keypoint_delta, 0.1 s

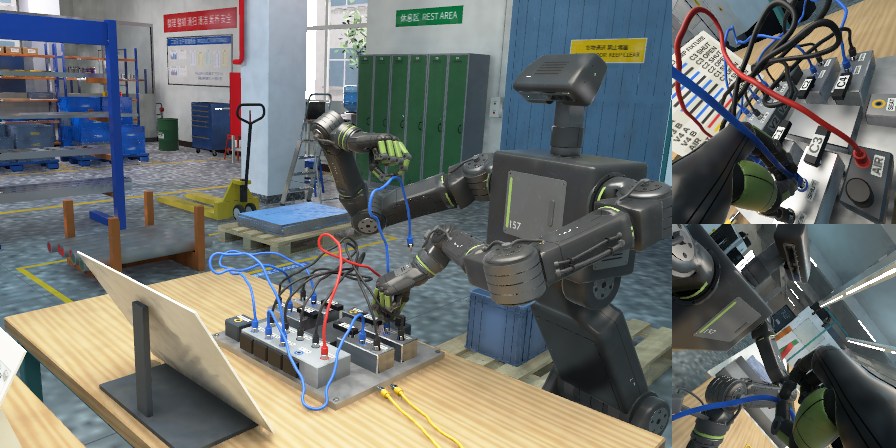R 141 203 1338, 37 79 -49, 72 -58 -39, 0, tips 17 37 107, 20 51 109, 6 45 63, -10 43 56, -22 42 51. L 133 511 1301, -8 99 9, 99 8 7, 0, tips 16 -39 124, 24 -56 126, 6 -52 124, -10 -40 58, -21 -40 53. Base. Camera 612, 1 23 97, 100 -3 0

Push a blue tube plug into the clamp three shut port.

R500500500496502502502497498t501508496i501493495m500500501r500500500l501499501 L501508500501500499501500499t499498500i499504499m500499500r499499502l500499502 B500500500
